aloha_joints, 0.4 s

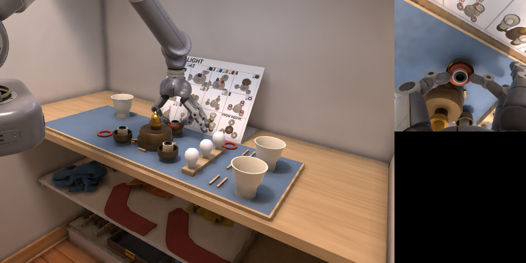R joints -34 49 -22 93 13 47 34, 630 192 57, 3 1 -100, 69 -72 1, 40, tips 0 -33 158, 30 112 166, 0 30 160, -30 113 166. Torso joints 791. Base. Camera 77 -646 440, 57 73 -38, 80 -60 6
[-0.599, 0.861, -0.378, 1.628, 0.234, 0.819, 0.600, 0.27, 0.000, -0.033, 0.158, 0.030, 0.112, 0.166, 0.000, 0.030, 0.160, -0.030, 0.113, 0.166, 0.791, 0.000, 0.000, 0.000]

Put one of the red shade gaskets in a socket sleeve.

[-0.598, 0.861, -0.377, 1.628, 0.234, 0.817, 0.599, 0.17, 0.000, -0.032, 0.158, 0.030, 0.112, 0.166, 0.000, 0.029, 0.159, -0.030, 0.113, 0.166, 0.791, 0.000, 0.000, 0.000]
